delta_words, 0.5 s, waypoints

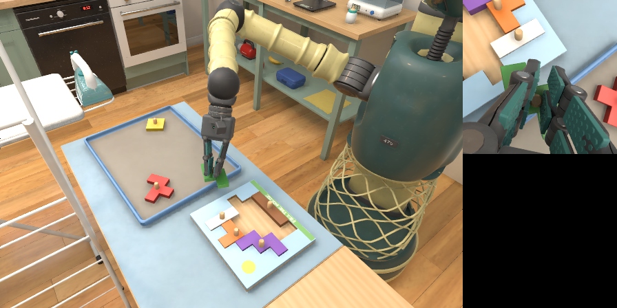R -48 617 620, -13 86 -50, -97 -1 23, 13. Base. Camera 732, 0 67 74, 100 0 0

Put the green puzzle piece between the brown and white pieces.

R right 93 down 31 near 58 ccw 22 tipright 1 close 13 B500500500
